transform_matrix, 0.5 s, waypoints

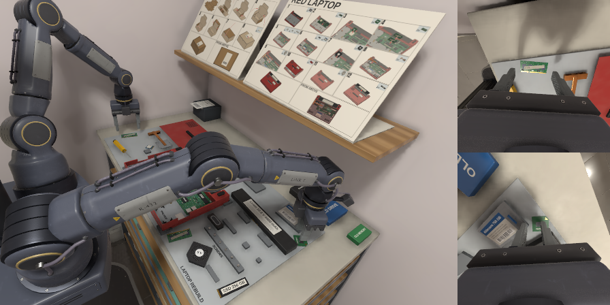R 646 -393 30, 1 1 -100, -54 -84 -1, 28. L 389 408 51, 0 0 -100, 98 -21 0, 77. Base. Camera 134 -632 620, 53 65 -55, 81 -58 10
right matrix: 0.841 -0.541 0.006 0.646 -0.541 -0.841 0.006 -0.393 0.002 -0.008 -1.000 0.030; gripper: 0.028
left matrix: 0.208 0.978 -0.002 0.389 0.978 -0.208 -0.001 0.408 -0.001 -0.002 -1.000 0.051; gripper: 0.077
base: 0.000 0.000 0.000

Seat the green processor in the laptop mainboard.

right matrix: 0.840 -0.542 0.010 0.647 -0.542 -0.840 0.003 -0.391 0.007 -0.007 -1.000 0.051; gripper: 0.047
left matrix: 0.208 0.978 -0.002 0.389 0.978 -0.208 -0.002 0.409 -0.002 -0.001 -1.000 0.052
